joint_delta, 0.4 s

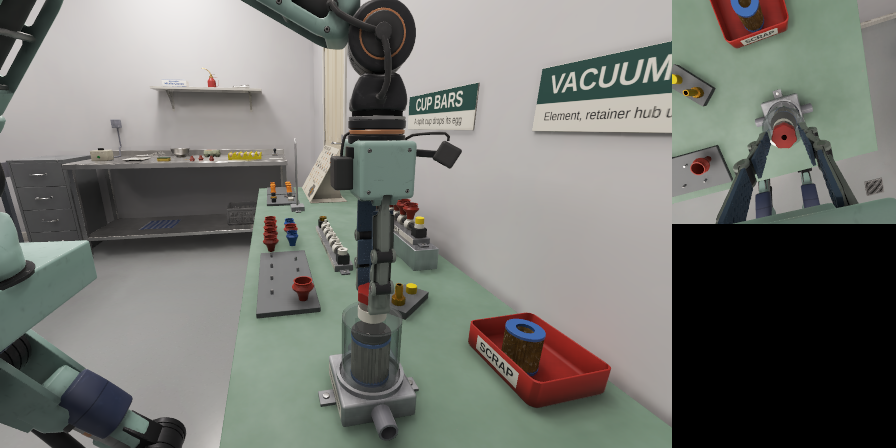R joints 10 35 1 83 -1 62 -12, 582 -94 171, 0 -1 -100, 5 -100 1, 50. Torso joints 293. Camera 490 -461 366, 12 95 -29, 99 -12 0

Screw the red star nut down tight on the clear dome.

R571505609498427506051500
